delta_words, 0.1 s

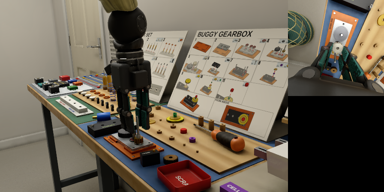R -36 227 672, 0 100 1, 87 -1 50, 28. Camera 291, -1 24 97, 100 6 0

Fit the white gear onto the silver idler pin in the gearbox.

R down 4 close 7
